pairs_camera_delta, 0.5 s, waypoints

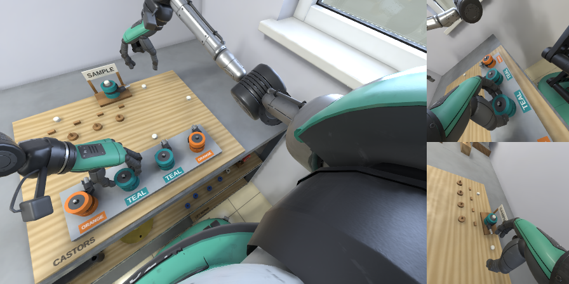R -233 -256 555, -8 54 84, -99 -11 -3, 60, tips 15 9 125, 24 84 126, 6 84 125, -10 40 66, -21 39 59. L -228 86 428, -6 57 82, -79 48 -39, 44, tips 16 -15 124, 24 -74 126, 6 -74 126, -10 -43 56, -22 -42 51. Base. Camera 497, 8 -54 -84

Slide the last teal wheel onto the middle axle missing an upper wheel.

R: position x=+0 y=+0 z=+0 grip=+1 thumb thumb_x=+0 thumb_y=+0 thumb_z=+0 index index_x=+0 index_y=+0 index_z=+0 middle middle_x=+0 middle_y=+0 middle_z=+0 ring ring_x=+0 ring_y=+0 ring_z=+0 little little_x=+1 little_y=+0 little_z=+0 | L: position x=+10 y=-49 z=-17 rotation rx=+0.6 ry=-1.9 rz=-2.1 grip=+14 thumb thumb_x=-1 thumb_y=+8 thumb_z=+0 index index_x=+0 index_y=-10 index_z=+0 middle middle_x=+1 middle_y=-11 middle_z=+0 ring ring_x=+0 ring_y=+0 ring_z=+3 little little_x=+0 little_y=+1 little_z=+3 | base forward=+0 left=+0 turn_left=+0.0
